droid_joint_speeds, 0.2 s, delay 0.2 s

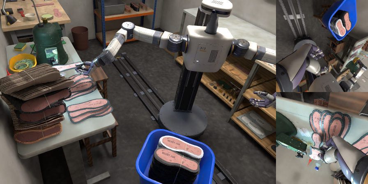R joints 79 110 -88 95 -143 73 86, 257 -852 913, 1 -100 3, -3 -3 -100, 0, tips 15 37 124, 21 51 125, 5 51 125, -12 47 122, -28 49 109. L joints 77 74 -78 100 -39 80 -99, 437 230 918, -39 -92 2, -20 10 97, 40, tips 15 -19 124, 21 -74 125, 4 -74 125, -13 -74 122, -28 -77 109. Torso joints 537. Base. Camera 1386 -457 1706, -76 1 -65, -4 100 6

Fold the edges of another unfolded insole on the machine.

[-0.05, -0.20, -0.02, -0.55, -0.03, -0.35, -0.09, 1.00, 0.000, 0.000, 0.000, 0.000, 0.000, 0.000, 0.000, 0.000, 0.000, 0.000, 0.000, 0.000, 0.000, 0.000, 0.000, 0.00, 0.00, 0.00, 0.00, 0.00, 0.00, -0.01, 0.58, 0.000, 0.000, 0.000, 0.000, 0.000, 0.000, 0.000, 0.000, 0.000, 0.000, 0.000, 0.000, 0.000, 0.000, 0.000, 0.000, 0.000, 0.000, 0.00]
